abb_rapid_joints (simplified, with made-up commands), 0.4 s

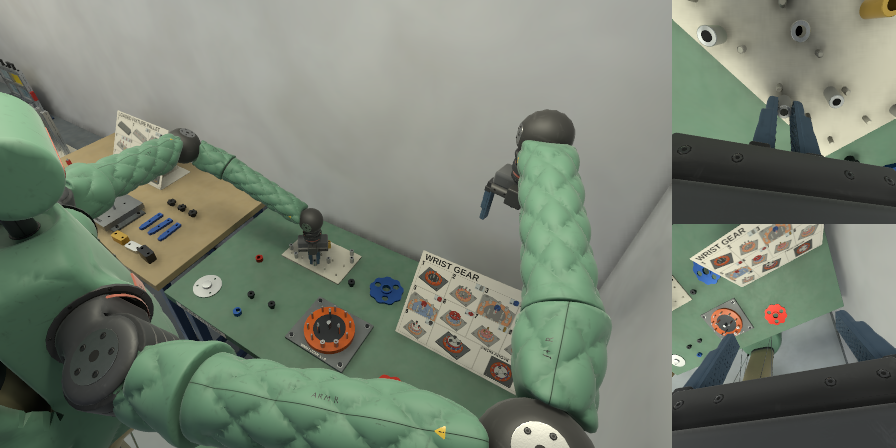R joints 112 63 -97 94 -80 101 -148, 781 -486 609, 0 0 -100, 0 -100 0, 110. L joints 75 36 -110 94 -106 62 -69, 748 148 43, 0 0 -100, 73 -68 0, 15. Torso joints 924. Base. Camera 122 -678 1159, 50 55 -67, 73 -69 -3
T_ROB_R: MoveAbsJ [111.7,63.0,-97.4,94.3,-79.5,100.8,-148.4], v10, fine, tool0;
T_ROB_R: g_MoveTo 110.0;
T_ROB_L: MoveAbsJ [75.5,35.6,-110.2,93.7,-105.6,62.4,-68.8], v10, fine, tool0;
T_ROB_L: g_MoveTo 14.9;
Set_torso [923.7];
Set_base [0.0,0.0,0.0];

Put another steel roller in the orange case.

T_ROB_R: MoveAbsJ [111.7,63.1,-97.4,94.2,-79.5,100.8,-148.5], v10, fine, tool0;
T_ROB_L: MoveAbsJ [77.9,33.2,-109.2,99.2,-105.9,66.9,-61.1], v200, fine, tool0;
T_ROB_L: g_MoveTo 0.0;
